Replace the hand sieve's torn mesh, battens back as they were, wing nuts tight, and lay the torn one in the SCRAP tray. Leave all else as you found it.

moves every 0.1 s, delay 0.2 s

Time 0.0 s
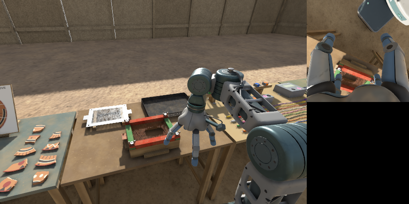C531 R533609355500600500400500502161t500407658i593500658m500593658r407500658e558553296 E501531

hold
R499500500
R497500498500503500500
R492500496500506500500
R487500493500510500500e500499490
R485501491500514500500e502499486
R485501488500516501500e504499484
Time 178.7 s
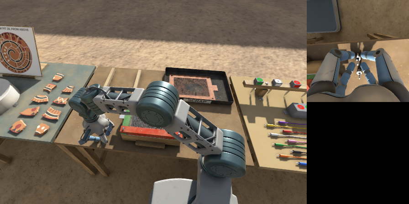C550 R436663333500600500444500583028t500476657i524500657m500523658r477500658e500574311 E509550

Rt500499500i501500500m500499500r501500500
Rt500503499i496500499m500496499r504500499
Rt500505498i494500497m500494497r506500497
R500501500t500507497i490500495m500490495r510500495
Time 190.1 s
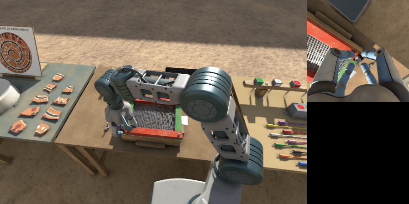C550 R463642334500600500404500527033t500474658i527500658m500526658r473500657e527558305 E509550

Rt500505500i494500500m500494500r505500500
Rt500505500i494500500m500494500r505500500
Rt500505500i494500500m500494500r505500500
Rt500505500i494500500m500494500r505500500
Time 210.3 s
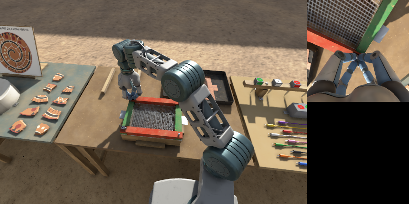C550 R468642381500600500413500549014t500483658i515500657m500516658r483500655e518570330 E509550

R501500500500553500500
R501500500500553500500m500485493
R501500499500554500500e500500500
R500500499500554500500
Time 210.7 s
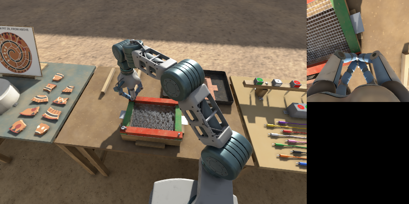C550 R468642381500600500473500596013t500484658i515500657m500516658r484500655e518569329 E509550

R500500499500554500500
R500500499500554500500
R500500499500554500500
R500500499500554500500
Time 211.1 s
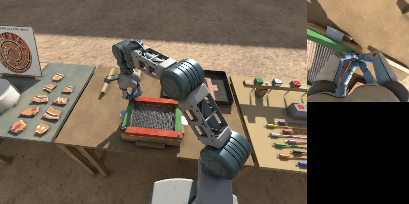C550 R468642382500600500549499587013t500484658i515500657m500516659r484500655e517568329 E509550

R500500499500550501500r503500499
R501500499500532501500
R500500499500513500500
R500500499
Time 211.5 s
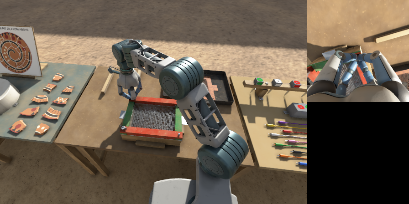C550 R468642382500600500596500529014t500484658i515500657m500516659r485500654e517567329 E509550

hold
Rt500507496i492500496m501488494r502500499
R500499499t500502499i497500499m500496498r501500500
Rt500499500i501500500m500501500r499500500
Rt500497500i503500500m500503500r497500500
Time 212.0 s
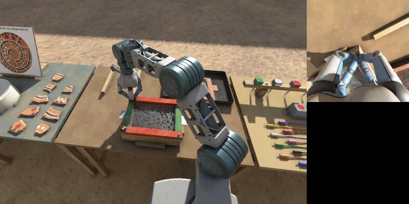C550 R468642382500600500598500519015t500483658i515500657m500517659r485500655e517567329 E509550

R500499499t500495500i505500500m500505500r495500500
Rt500486500i514500500m500516499r483500502
Rt500486499i512500500m500516498r487500502
Rt500491499m500514497r493500502
Rt500499499i503500500m500503499r499500501
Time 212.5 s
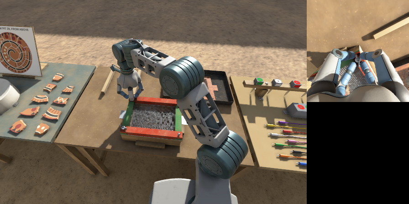C550 R468642381500600500598500518040t500470658i526500657m500529658r472500656e517566329 E509550

R504491499500498500500t500503500m500497500r500500501
R511476496500495500500e512494494
R526472490500488500500
R545481484499479500500
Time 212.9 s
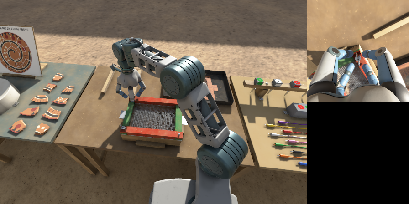C550 R470640381500600500598499520043t500470657i529500657m500532657r471500657e517566328 E509550

R556492480499473500500
R561497478500471500500
R561499477500470500500
R561500477499470500500
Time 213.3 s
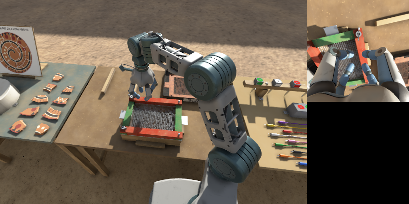C550 R492633373500600501584500554041t500471657i529500657m500530657r471500658e537556318 E509550

R561500477499471499500
R561500478499471499500
R561500477499470499500
R561500478499470500500
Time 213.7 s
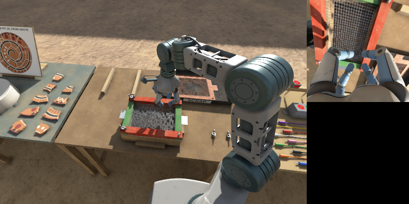C550 R518633363500600501553499585041t500471657i529500657m500530657r471500658e556550304 E509550

R560500478499471500500
R560500478499471499500
R560500478500470499500
R561500477500470499500
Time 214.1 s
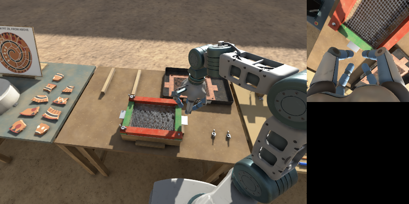C550 R540633355499600500518500598041t500471657i529500657m500530657r471500658e567547294 E509550

R561500477499471499500
R560500478499471499500
R560502479500471500500
R560506478500471500500
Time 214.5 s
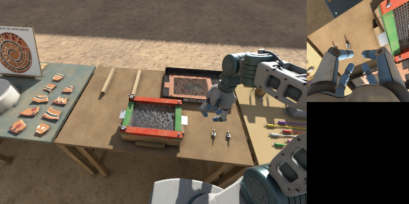C550 R566633345500600500474500597041t500471657i529500657m500530657r471500658e578545279 E509550

R548519482500476499500
R529538489500485499500
R513547496499492499500e507506516
R505542499
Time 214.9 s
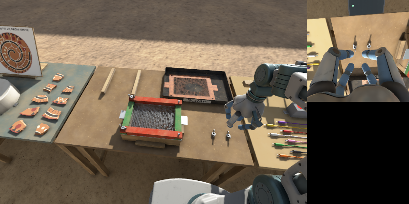C550 R588639338499600501441499581040t500471657i529500657m500530657r471500658e583545271 E509550

R501528500
R498513501
hold
hold
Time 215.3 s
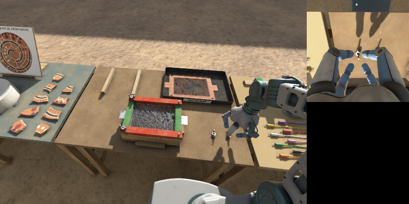C550 R591654336499600499437500578040t500471657i529500657m500530657r471500658e585548277 E509550

R500500500
hold
hold
R500510499500495500500t500504500i496500500m500496500r505500500
R500520499500490500500
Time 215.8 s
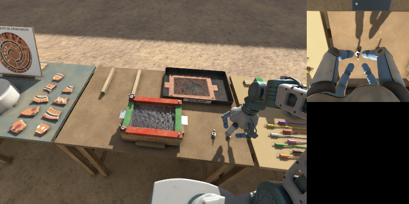C550 R590654337500600500437500578040t500471657i529500657m500530657r471500658e585548278 E509550

R501521499501491500500t500505500i496500500m500496500r505500500
R501516500501495500500t500505500i496500500m500496500r505500500
R500512500t500504500i496500500m500496500r504500500
R499511500t500503500i496500500m500496500
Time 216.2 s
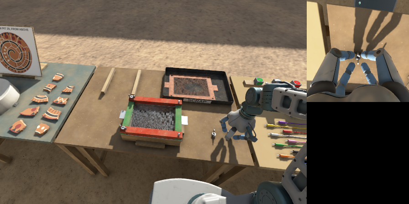C550 R591662336500600500429499571031t500476657i525500657m500526657r476500658e586549282 E509550

R500507500t500502499i496500499m500496499r504500498
Rt500501500i499500500m500498500r501500500
R500501500t500502499i497500498m500497498r504500498
Rt500505498i493500497m500493497r508500497
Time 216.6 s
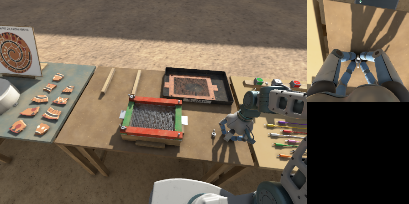C550 R591665336500600500429500570024t500479657i521500657m500522657r480500657e586550284 E509550

Rt500507497i490500495m500489495r511500495
Rm500491496
Ri493500497
hold
hold
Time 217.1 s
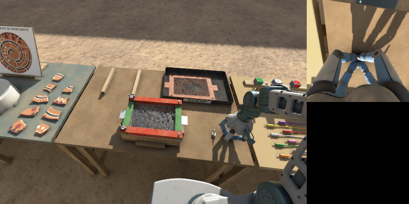C550 R590665336500600500429500570014t500484655i517500655m500517655r484500655e586550284 E509550

R500483500
R500466500i493500497
R500456500
R499455500
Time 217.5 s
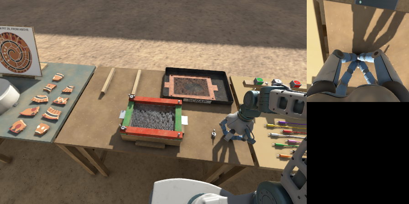C550 R590662336500600500429500570014t500484655i517500655m500517655r484500655e586549282 E509550

R498454502
R493456505
R479465515
R464476526
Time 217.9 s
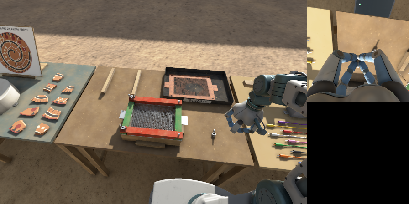C550 R590643337500600501429499570014t500484655i517500655m500517655r484500655e584546272 E509550

R454488534
R449496537
R447499537
R447500537
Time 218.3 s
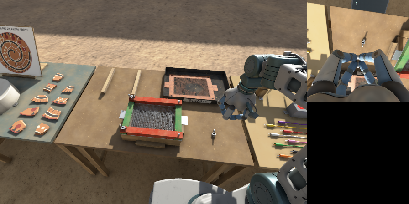C550 R577632346500600500429500570014t500484655i517500655m500517655r484500655e581546277 E509550

R448500537
R448499538
R449499536e474512540
R452499534e474514537
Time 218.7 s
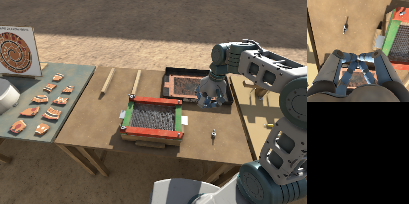C550 R552632364500600500429500570014t500484655i517500655m500517655r484500655e569549299 E509550

R462499527e478511529
R472500520e483508521
R485500511
R494500504
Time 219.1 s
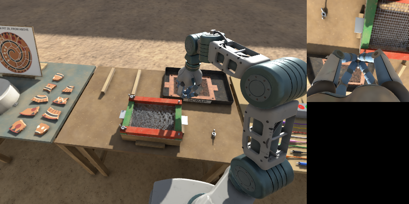C550 R535632376500600500429500570014t500484655i517500655m500517655r484500655e561553310 E509550

R499499501
hold
hold
R500500500
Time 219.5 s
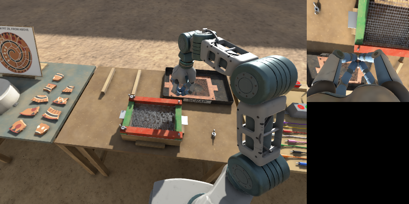C550 R531632379500600500429500570014t500484655i517500655m500517655r484500655e559554313 E509550

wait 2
R500511494
R501521488
R501520489
R501513493
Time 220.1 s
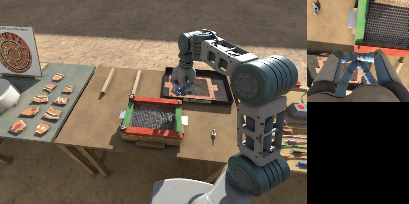C550 R531633378500600500429500570014t500484655i517500655m500517655r484500655e559554313 E509550

R500509497i492500496
R500506499
R500505500
R500505500
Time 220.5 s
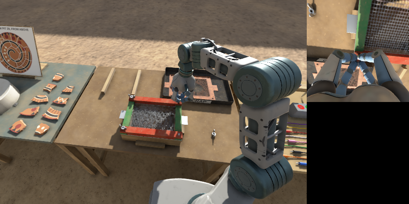C550 R531640375500600500429499570014t500484655i517500655m500517655r484500655e559554311 E509550

hold
hold
Rt500502499m500494497r508500496
hold
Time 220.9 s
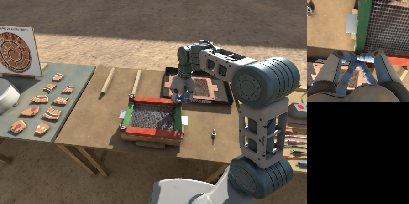C550 R531642375500600500429499570014t500484655i517500655m500517655r484500655e559555312 E509550

Ri494500497m500495498r506500497
Rt500501500i498500499m500498499r502500499
Rt500499500i501500500m500501500r499500500
Rt500497500i503500500m500503500r497500500
Rt500494500i505500500m500505500r495500500
Rt500481501i519500501m500520501r480500501
Rt500481502i519500502r480500502
Rt500485502m500515502
Rr492500501
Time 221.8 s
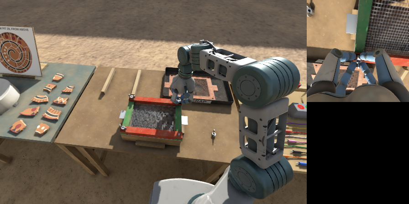C550 R531642375500600500429500570029t500476655i524500655m500524656r477500656e559555312 E509550

Ri503500501
Rt500499500
R503497497t500499500m500501500
R508495494
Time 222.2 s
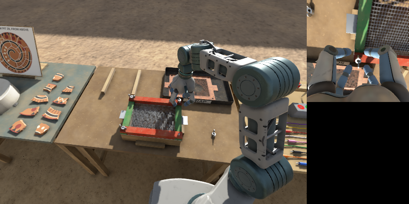C550 R531642375500600500429500570059t500461657i539500657m500539658r461500657e559555312 E509550

R520496495500498500500
R530498497500496499500
R531500492499496500500
R524500485499497500500
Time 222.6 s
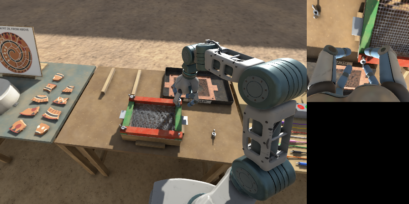C550 R536641373500600501427499569061t500461657i539500658m500540658r461500657e562553309 E509550

R510500480500497500500m500496499
R495500479500496499500m500495499
R481500484500496499500m500494499
R474500493499496500500
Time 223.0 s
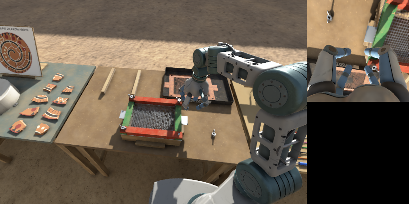C550 R543641366500600501424500565062t500461657i539500658m500542658r461500657e567551302 E509550

R472501504499495500500
R477501515500495500500
R490501522500496500500m500505501
R505501524500496500500m500506501
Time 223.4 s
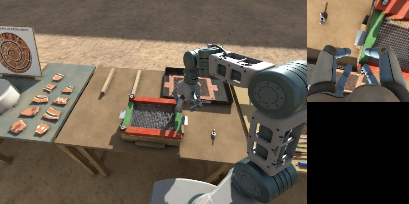C550 R534641365500600500420500560054t500461657i539500658m500533656r461500657e564551303 E509550

R519501519500496500500m500507502
R528500512501496500500m500506502
R529500500501497500500m500503501
R524500488500497500500
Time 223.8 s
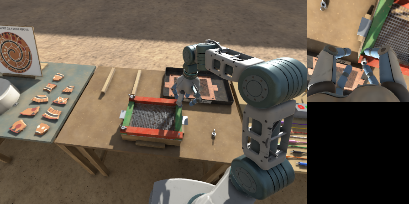C550 R538641373500600500416501555061t500461657i539500658m500541658r461500657e562553309 E509550

R511500480500496500500m500497499
R497500478500496500500m500495499
R483500483500496500500m500494498
R474500489499496500500m500494498
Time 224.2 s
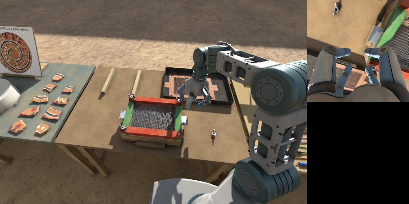C550 R545641369500600501414500551065t500461657i539500658m500545659r461500657e566552305 E509550

R471501501499495500500m500497499e489505508
R475501512500495500500
R489501521500496500500m500504502
R502500525500496500500m500505502
